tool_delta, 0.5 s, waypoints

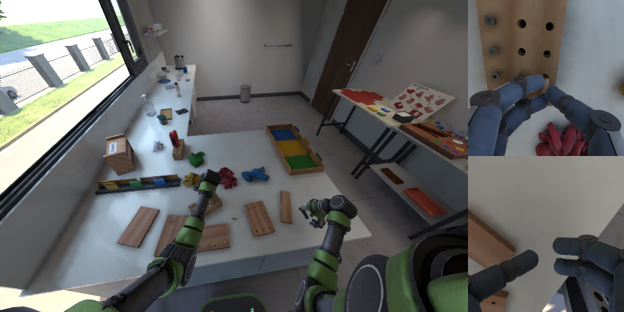R 392 806 360, 1 100 -3, 66 -3 -75, 14, tips 0 -16 130, 12 15 130, -12 14 130. L -147 806 529, 0 100 4, -56 -3 83, 0, tips 0 7 145, 12 -10 147, -12 -4 146. Base. Head -6 43. Camera 1710, 0 69 73, 100 0 0

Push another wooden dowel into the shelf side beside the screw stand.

R500499500500500500501t500500500i500501501m500499499 L502479481499500500501t500496499i500505498m500500500 B500501500
